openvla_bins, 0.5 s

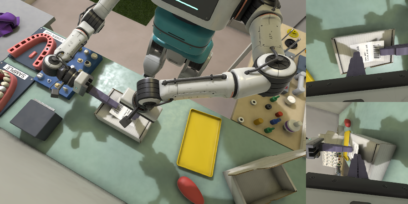R -154 12 678, 78 55 30, -47 19 86, 0. L -73 55 670, -24 31 92, -85 -52 -5, 0. Camera 1541, 9 -40 -91

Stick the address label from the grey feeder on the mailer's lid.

128 128 128 128 128 128 26 127 130 132 128 128 128 0
